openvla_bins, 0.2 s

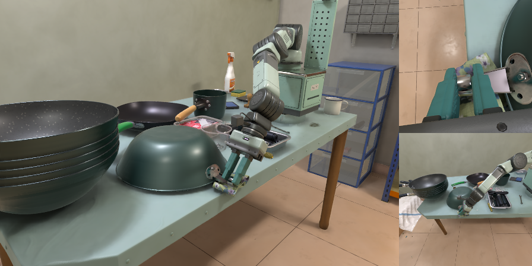R 85 119 789, -45 88 -16, -78 -30 55, 21. Camera 1110, 2 -94 -33

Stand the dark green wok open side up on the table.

145 131 121 127 115 123 0
